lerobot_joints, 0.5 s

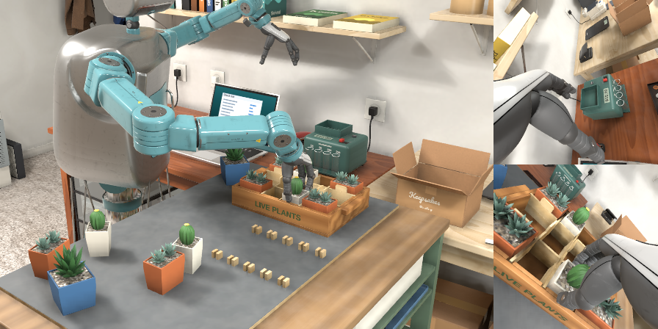R joints 81 55 -75 75 107 -62 -49, 571 -313 82, 1 -1 -100, 50 87 0, 45, tips 15 16 125, 21 76 125, 4 76 126. L joints 93 82 -60 114 80 -82 31, 468 400 264, 0 0 -100, -100 0 0, 96, tips 15 12 123, 21 -106 124, 4 -106 125. Torso joints 297. Base. Camera 611 -1666 695, -11 92 -37, 99 12 1
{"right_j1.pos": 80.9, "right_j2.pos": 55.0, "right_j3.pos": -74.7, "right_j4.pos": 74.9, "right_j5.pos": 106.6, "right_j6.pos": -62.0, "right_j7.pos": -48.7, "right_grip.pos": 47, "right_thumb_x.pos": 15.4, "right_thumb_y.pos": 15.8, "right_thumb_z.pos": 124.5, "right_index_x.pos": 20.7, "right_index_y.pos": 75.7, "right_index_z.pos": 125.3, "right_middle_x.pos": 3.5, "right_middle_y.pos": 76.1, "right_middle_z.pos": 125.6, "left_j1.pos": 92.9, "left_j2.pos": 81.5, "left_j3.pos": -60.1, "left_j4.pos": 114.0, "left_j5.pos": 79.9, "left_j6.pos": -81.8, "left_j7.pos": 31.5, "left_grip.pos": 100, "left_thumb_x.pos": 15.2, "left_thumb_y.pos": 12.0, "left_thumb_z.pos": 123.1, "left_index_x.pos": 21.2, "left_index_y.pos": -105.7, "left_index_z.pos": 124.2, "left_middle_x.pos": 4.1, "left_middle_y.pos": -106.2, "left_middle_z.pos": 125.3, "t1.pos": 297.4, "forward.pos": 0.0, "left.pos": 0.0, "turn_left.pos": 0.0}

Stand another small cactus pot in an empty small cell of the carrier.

{"right_j1.pos": 80.9, "right_j2.pos": 54.9, "right_j3.pos": -74.6, "right_j4.pos": 74.8, "right_j5.pos": 106.5, "right_j6.pos": -62.0, "right_j7.pos": -48.7, "right_grip.pos": 55, "right_thumb_x.pos": 15.7, "right_thumb_y.pos": 11.5, "right_thumb_z.pos": 124.6, "right_index_x.pos": 20.8, "right_index_y.pos": 80.3, "right_index_z.pos": 125.3, "right_middle_x.pos": 3.4, "right_middle_y.pos": 79.5, "right_middle_z.pos": 125.6, "left_j1.pos": 92.9, "left_j2.pos": 81.5, "left_j3.pos": -60.1, "left_j4.pos": 114.0, "left_j5.pos": 79.9, "left_j6.pos": -81.8, "left_j7.pos": 31.5, "left_grip.pos": 100, "left_thumb_x.pos": 15.2, "left_thumb_y.pos": 12.0, "left_thumb_z.pos": 123.1, "left_index_x.pos": 21.2, "left_index_y.pos": -105.7, "left_index_z.pos": 124.2, "left_middle_x.pos": 4.1, "left_middle_y.pos": -106.2, "left_middle_z.pos": 125.3, "t1.pos": 297.4, "forward.pos": -0.1, "left.pos": -0.1, "turn_left.pos": 0.0}
